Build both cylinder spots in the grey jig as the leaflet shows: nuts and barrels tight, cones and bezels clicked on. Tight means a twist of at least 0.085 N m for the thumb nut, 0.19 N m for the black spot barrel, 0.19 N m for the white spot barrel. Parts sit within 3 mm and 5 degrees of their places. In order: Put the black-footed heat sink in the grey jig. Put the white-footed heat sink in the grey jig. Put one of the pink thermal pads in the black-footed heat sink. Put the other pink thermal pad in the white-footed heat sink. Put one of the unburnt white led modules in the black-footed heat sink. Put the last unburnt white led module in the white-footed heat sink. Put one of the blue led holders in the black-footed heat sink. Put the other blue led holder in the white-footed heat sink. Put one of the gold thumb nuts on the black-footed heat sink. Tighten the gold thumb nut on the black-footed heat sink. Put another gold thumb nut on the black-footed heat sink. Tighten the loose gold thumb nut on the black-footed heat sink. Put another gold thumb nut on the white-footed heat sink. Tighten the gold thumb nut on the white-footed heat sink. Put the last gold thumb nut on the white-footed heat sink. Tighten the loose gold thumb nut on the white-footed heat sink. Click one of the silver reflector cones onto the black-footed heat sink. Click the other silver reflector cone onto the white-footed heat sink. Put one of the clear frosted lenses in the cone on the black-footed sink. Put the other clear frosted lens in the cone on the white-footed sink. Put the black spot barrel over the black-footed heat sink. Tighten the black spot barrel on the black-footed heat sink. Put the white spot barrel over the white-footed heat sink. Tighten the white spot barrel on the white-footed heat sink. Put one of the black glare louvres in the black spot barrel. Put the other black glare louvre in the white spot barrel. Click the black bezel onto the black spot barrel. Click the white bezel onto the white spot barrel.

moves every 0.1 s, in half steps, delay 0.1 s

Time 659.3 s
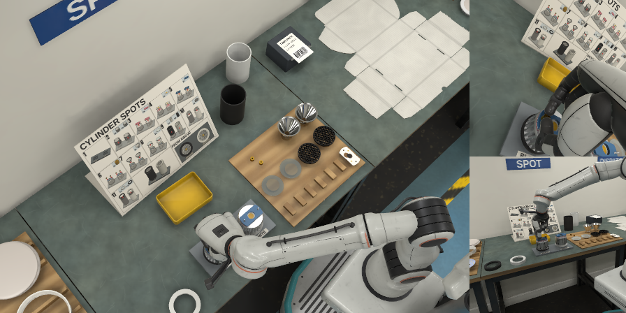C563 R500870359499600499450500587000t524552654i526579656m510564589r486560580l469559572e623780349

R502498496502588496500
R502498496502588496500
R500500496500588496500
R501500498499588497500
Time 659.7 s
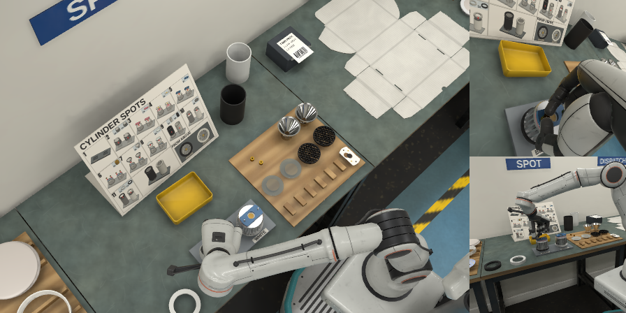C563 R500870358498600500515500599000t524552654i526579656m510564589r486560580l469559572e604786344

R501502498499568497500
R501502498499532497500
R501502498499508497500t501504498i501495498
Rt500500501i500500501
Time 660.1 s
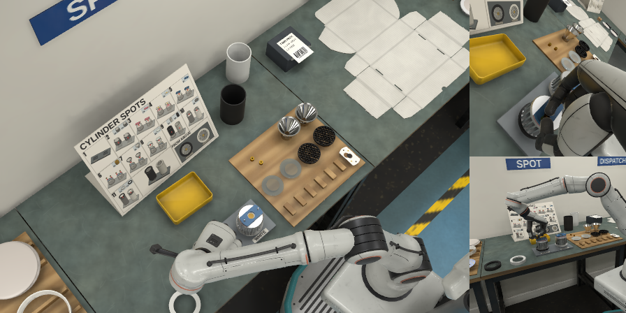C563 R500870358499600500552500585000t524552654i526579656m510564589r486560580l469559572e590795343

Rt500499500i500501500
Rt500498500i500502500
Rt500497500i500502499
Rt500497500i499503500
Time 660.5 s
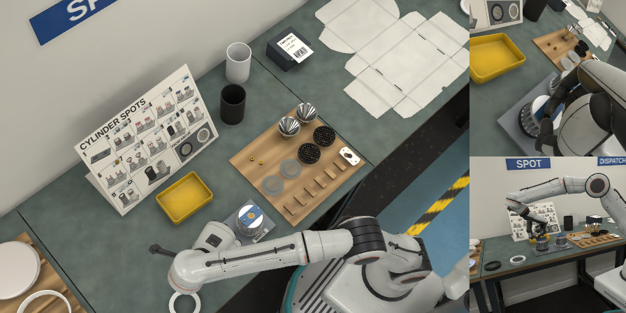C563 R500870358500600500552500585001t524550654i526581657m510564589r486560580l469559572e589796343

Rt500496500i499506500m500499506r500500504l501498503
Rt500498500i499506500m500499508r500498505l501496505
Ri499503500m499500508r501496506l501497508
Rm499500508r500498507
